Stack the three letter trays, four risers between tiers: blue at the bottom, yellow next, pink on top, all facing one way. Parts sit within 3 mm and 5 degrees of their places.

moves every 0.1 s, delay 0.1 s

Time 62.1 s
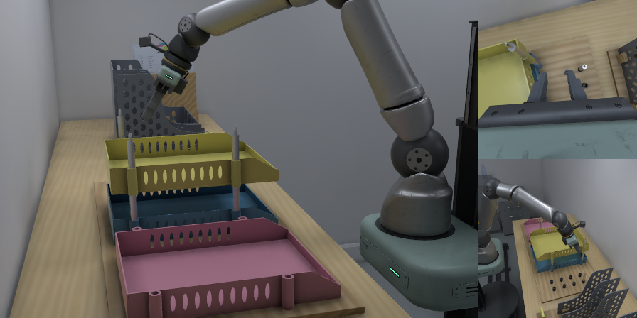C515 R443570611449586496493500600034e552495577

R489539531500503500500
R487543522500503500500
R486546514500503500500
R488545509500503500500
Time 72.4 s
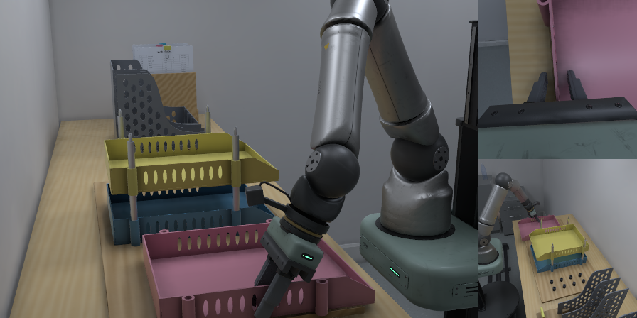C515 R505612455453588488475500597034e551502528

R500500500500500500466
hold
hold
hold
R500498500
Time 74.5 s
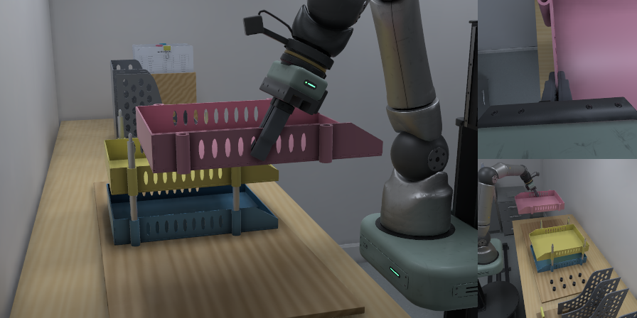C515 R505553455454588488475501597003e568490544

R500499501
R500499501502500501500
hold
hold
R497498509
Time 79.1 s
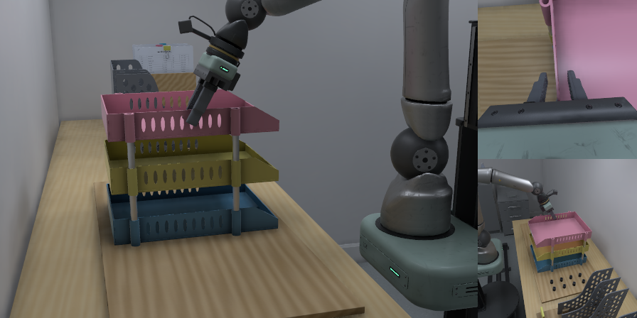C515 R476556536453588488474500597034e589485561

R521461505e530501495
R521461506
R520464505499500501500
R516472504
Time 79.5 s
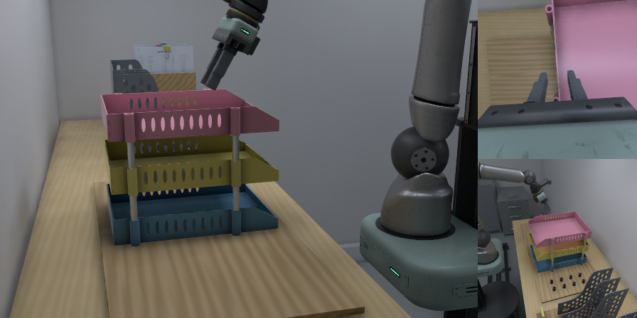C515 R485539539452587488474499597034e601485559

R512480503500500500500
R505489501
R502495500
hold
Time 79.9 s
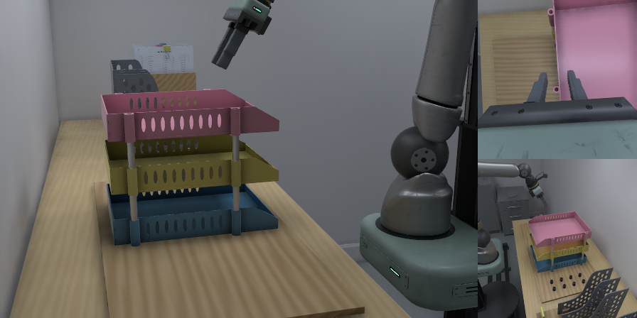C515 R489531540452587487474500597034e607486559

hold
hold
hold
hold
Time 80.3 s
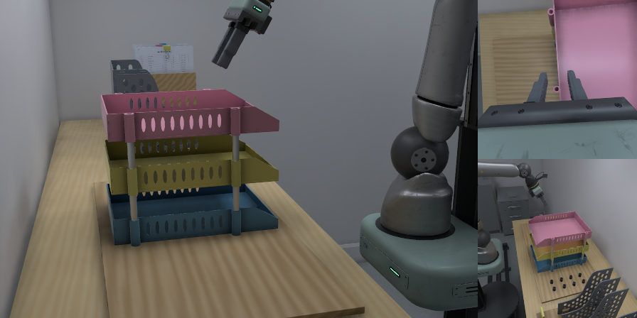C515 R489531540452587487474500597034e607486559

hold
hold
hold
hold
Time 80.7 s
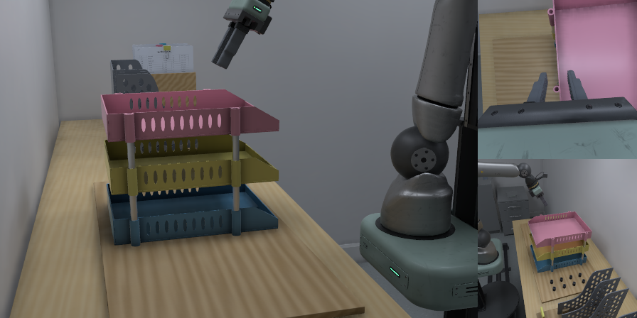C515 R489531540452587487474500597034e607486559

done
